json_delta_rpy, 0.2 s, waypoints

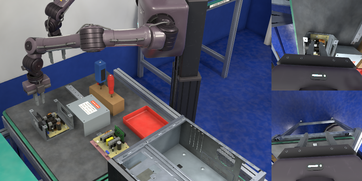R 549 -206 102, 0 0 -100, -87 -50 0, 61. L 619 170 118, 0 0 -100, -86 -50 0, 17. Base. Camera 392 1515 1183, -12 -78 -61, -99 14 2

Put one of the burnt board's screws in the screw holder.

{"right": {"position": {"x": 0.1, "y": 0.1, "z": -0.1}}, "left": {"position": {"x": -0.6, "y": 0.0, "z": -5.9}, "rotation": {"roll": 0.0, "pitch": 0.0, "yaw": 0.1}}}
